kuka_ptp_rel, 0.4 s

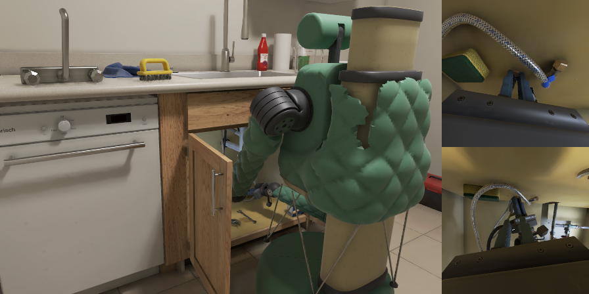R joints -7 5 -10 102 -3 -25 -10, 723 -170 92, 92 12 -38, -24 93 -27, 20. L joints 35 -7 -33 51 25 -64 -4, 878 -145 17, 21 -32 -93, 53 83 -17, 12. Torso joints 282. Base. Camera -733 950 906, 82 -51 -28, -53 -85 1

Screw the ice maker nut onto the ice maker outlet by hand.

L: PTP_REL {A1 -0.40, A2 1.83, A3 2.61, A4 0.94, A5 11.03, A6 1.84, A7 -14.75}
L: GRIP(0.1)
